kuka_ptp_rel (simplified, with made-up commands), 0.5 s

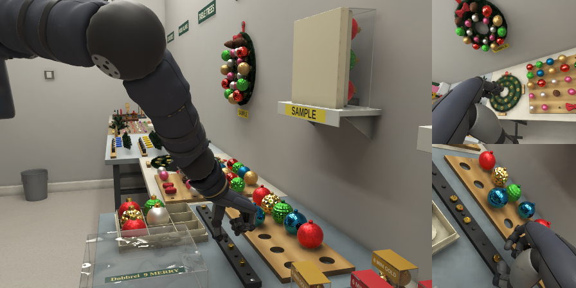R joints 54 79 -98 105 19 -30 79, 446 -425 23, 0 0 -100, 100 -10 0, 11, tips 18 29 107, 17 65 108, 7 44 74, -10 40 66, -21 39 59. L joints 92 42 -64 107 66 -97 57, 559 170 427, 0 0 -100, -100 0 0, 96, tips 15 12 123, 21 -106 124, 4 -106 125, -13 -107 122, -28 -104 102. Torso joints 763. Base. Camera -111 -965 377, 68 72 -18, 73 -69 0

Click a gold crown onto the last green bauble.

R: PTP_REL {A1 -1.26, A2 -1.10, A3 0.27, A4 -1.40, A5 -1.64, A6 0.53, A7 1.54}
R: GRIP(10.2)
L: PTP_REL {A1 -0.01, A2 -0.10, A3 -0.05, A4 -0.17, A5 -0.05, A6 0.04, A7 -0.06}
